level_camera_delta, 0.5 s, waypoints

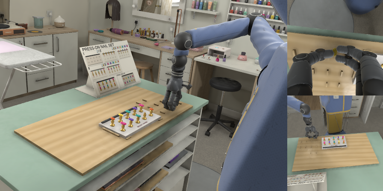R 207 604 1354, -1 100 0, -55 -1 -83, 5, tips 0 -15 159, 15 13 160, -15 12 160. Base. Camera 1443, 4 37 93, 100 -9 0

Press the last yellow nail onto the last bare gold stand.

R398454411500500500496t500502499i500498499m500498499 B500500500
